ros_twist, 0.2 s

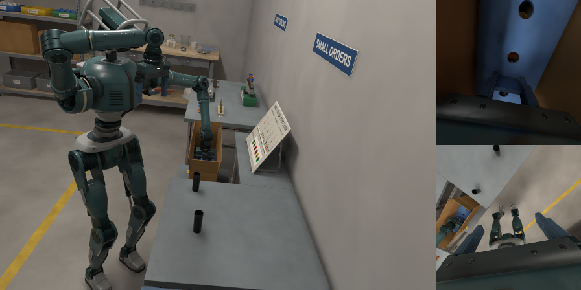R 401 -113 1301, 0 0 -100, 0 -100 0, 110. L 261 457 705, 1 0 -100, 81 59 0, 43. Base. Camera 1220 -903 1685, -49 75 -44, 80 59 12

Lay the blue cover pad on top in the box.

right_twist: {linear: {x: 0.000, y: 0.000, z: 0.000}, angular: {x: 0.00, y: 0.00, z: 0.00}}
right_gripper: {position: 0.110}
left_twist: {linear: {x: 0.001, y: -0.002, z: -0.169}, angular: {x: 0.00, y: 0.00, z: 0.00}}
left_gripper: {position: 0.033}
cmd_vel: {linear: {x: 0.000, y: 0.000}, angular: {z: 0.00}}
